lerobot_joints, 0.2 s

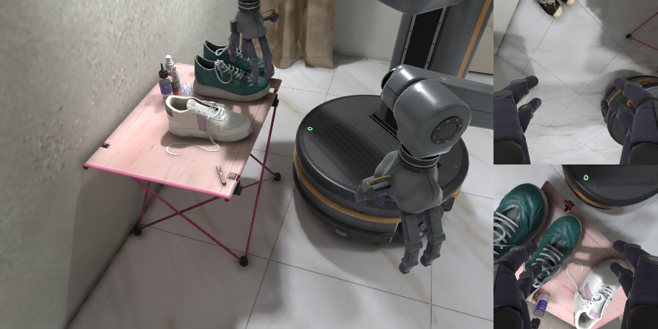R joints 3 59 -33 142 49 -99 -31, 405 -213 556, 0 0 -100, 0 100 0, 131, tips 22 -75 176, 22 75 176, -22 75 176, -22 -75 176. L joints -13 40 15 122 45 -111 93, 453 484 576, 0 1 -100, -13 -99 -1, 131, tips 22 75 176, 22 -75 176, -22 -75 176, -22 75 176. Torso joints 365. Camera 893 790 1196, -31 -66 -69, -90 44 -2
{"right_j1.pos": 3.1, "right_j2.pos": 58.9, "right_j3.pos": -32.8, "right_j4.pos": 141.9, "right_j5.pos": 49.0, "right_j6.pos": -98.5, "right_j7.pos": -31.2, "right_grip.pos": 87, "right_thumb_x.pos": 22.1, "right_thumb_y.pos": -75.3, "right_thumb_z.pos": 176.2, "right_index_x.pos": 22.1, "right_index_y.pos": 74.9, "right_index_z.pos": 176.3, "right_middle_x.pos": -22.1, "right_middle_y.pos": 74.9, "right_middle_z.pos": 176.3, "right_ring_x.pos": -22.1, "right_ring_y.pos": -74.9, "right_ring_z.pos": 176.3, "left_j1.pos": -13.3, "left_j2.pos": 40.5, "left_j3.pos": 15.5, "left_j4.pos": 122.4, "left_j5.pos": 45.4, "left_j6.pos": -110.8, "left_j7.pos": 93.4, "left_grip.pos": 87, "left_thumb_x.pos": 22.1, "left_thumb_y.pos": 75.4, "left_thumb_z.pos": 176.1, "left_index_x.pos": 22.1, "left_index_y.pos": -74.9, "left_index_z.pos": 176.2, "left_middle_x.pos": -22.1, "left_middle_y.pos": -74.9, "left_middle_z.pos": 176.2, "left_ring_x.pos": -22.1, "left_ring_y.pos": 74.8, "left_ring_z.pos": 176.2, "t1.pos": 365.2}

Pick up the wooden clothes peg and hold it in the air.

{"right_j1.pos": 6.1, "right_j2.pos": 56.5, "right_j3.pos": -33.4, "right_j4.pos": 140.7, "right_j5.pos": 49.8, "right_j6.pos": -101.1, "right_j7.pos": -30.1, "right_grip.pos": 76, "right_thumb_x.pos": 22.1, "right_thumb_y.pos": -69.8, "right_thumb_z.pos": 176.1, "right_index_x.pos": 22.1, "right_index_y.pos": 63.7, "right_index_z.pos": 176.3, "right_middle_x.pos": -22.1, "right_middle_y.pos": 63.7, "right_middle_z.pos": 176.3, "right_ring_x.pos": -22.1, "right_ring_y.pos": -63.7, "right_ring_z.pos": 176.3, "left_j1.pos": -13.2, "left_j2.pos": 47.8, "left_j3.pos": 10.1, "left_j4.pos": 123.6, "left_j5.pos": 51.2, "left_j6.pos": -106.2, "left_j7.pos": 94.6, "left_grip.pos": 77, "left_thumb_x.pos": 22.1, "left_thumb_y.pos": 70.0, "left_thumb_z.pos": 176.2, "left_index_x.pos": 22.1, "left_index_y.pos": -63.9, "left_index_z.pos": 176.2, "left_middle_x.pos": -22.1, "left_middle_y.pos": -63.9, "left_middle_z.pos": 176.2, "left_ring_x.pos": -22.1, "left_ring_y.pos": 63.9, "left_ring_z.pos": 176.2, "t1.pos": 365.0}
